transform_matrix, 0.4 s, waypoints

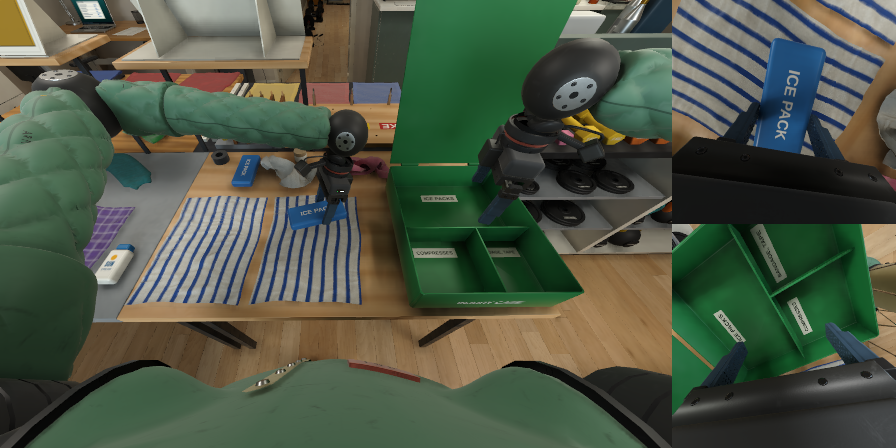R 460 -299 182, 0 0 -100, -97 25 0, 110. L 526 33 63, -15 27 -95, 96 28 -7, 67. Base. Head 0 52. Camera 136 -3 509, 61 0 -79, 0 -100 0
right matrix: -0.255 -0.967 0.000 0.460 -0.967 0.255 0.000 -0.299 0.000 0.000 -1.000 0.182; gripper: 0.110
left matrix: -0.249 0.957 -0.148 0.526 0.922 0.281 0.266 0.033 0.296 -0.071 -0.953 0.063; gripper: 0.067
base: 0.000 0.000 0.000
head: 0.002 0.907

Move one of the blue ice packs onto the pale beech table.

right matrix: -0.255 -0.967 0.000 0.459 -0.967 0.255 0.000 -0.299 0.000 0.000 -1.000 0.183
left matrix: -0.027 0.996 -0.085 0.504 0.955 0.050 0.292 0.046 0.295 -0.073 -0.953 0.053; gripper: 0.062
head: 0.000 0.905
